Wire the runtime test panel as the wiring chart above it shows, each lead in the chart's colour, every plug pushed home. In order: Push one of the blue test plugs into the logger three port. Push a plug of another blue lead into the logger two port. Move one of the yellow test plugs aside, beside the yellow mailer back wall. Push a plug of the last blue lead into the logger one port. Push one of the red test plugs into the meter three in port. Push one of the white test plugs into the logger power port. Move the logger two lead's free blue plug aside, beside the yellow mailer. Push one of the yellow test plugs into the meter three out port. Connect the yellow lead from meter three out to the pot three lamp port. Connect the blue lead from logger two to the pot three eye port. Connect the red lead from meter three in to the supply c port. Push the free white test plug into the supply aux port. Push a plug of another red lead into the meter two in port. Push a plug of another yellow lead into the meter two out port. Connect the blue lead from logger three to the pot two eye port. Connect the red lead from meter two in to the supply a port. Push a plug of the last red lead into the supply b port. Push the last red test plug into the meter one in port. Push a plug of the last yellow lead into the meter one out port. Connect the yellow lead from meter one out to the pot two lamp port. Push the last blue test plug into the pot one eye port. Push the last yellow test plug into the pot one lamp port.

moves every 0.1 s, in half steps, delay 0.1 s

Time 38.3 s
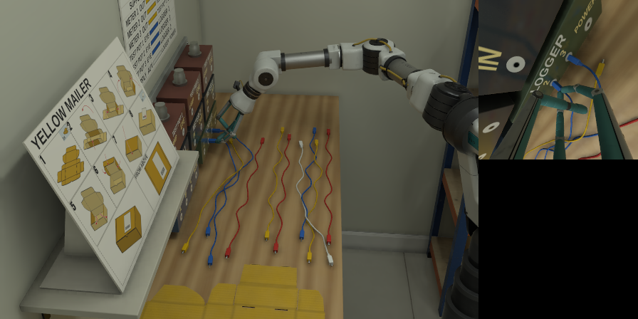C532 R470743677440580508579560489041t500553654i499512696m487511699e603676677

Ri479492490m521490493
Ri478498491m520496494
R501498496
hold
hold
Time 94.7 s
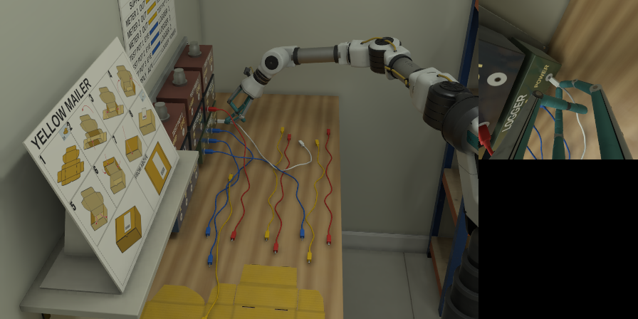C532 R477744710439579509578561489035t500553654i507506699m494506699e607675678

R495494496
hold
hold
hold
hold
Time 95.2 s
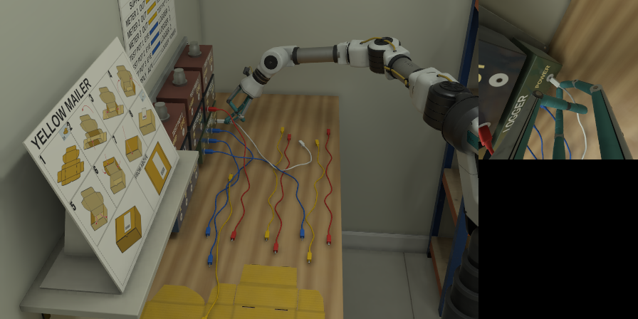C532 R477744710439579509578561489035t500553654i507507699m494507699e607675678

R493492497
R488488497
R479484498
R471482497
R467482496
R467484496
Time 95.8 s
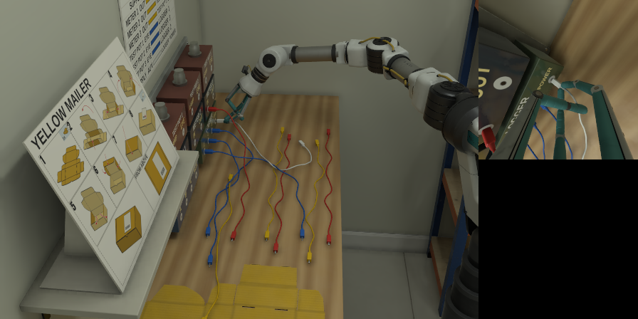C532 R475743711440580509579561489041t500553654i508511699m494513699e604675678

R474488496
R483494495
R503504493
R519512490
R521512491
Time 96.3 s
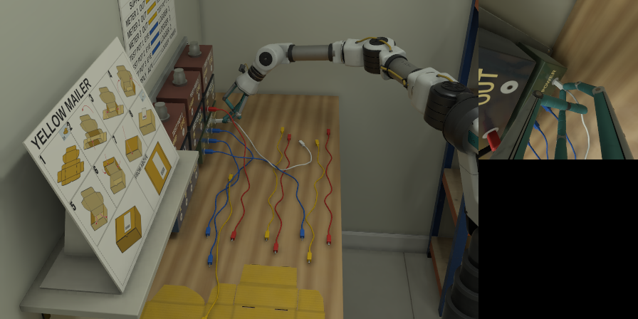C532 R475743711440579509579561489039t500553654i507510699m494511699e604675678

R514506492
hold
hold
hold
Ri504502500m496502500
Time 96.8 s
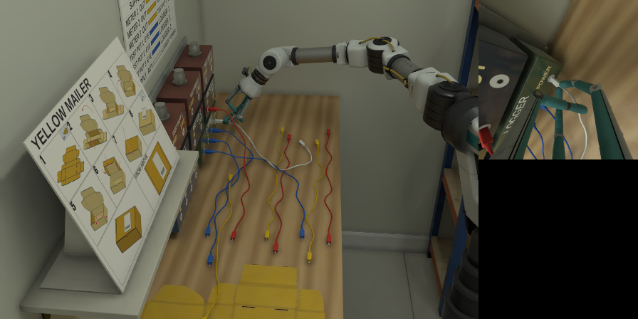C532 R476744710439579509578561489034t500553654i507505699m494505699e606675678

Ri505503500m495503500
Ri506504500m493504500
Rm496503500
Ri499499501m500499501
Ri497498501m502497501
